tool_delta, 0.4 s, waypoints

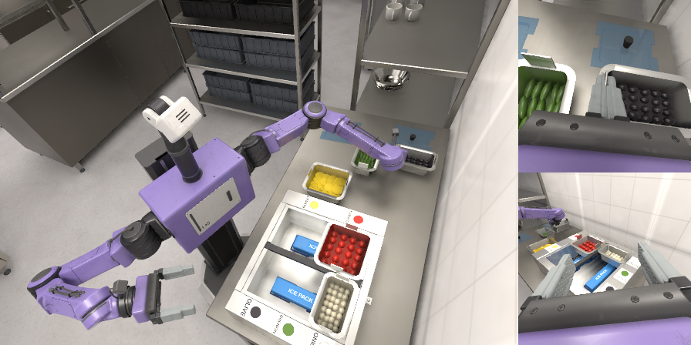R -273 692 226, 97 16 20, 23 -19 -95, 94. L 438 982 862, 38 58 72, 88 1 -48, 3. Base. Camera 1072, -12 77 63, 99 15 0

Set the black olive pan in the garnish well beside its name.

R500500499 L522498413487501507497
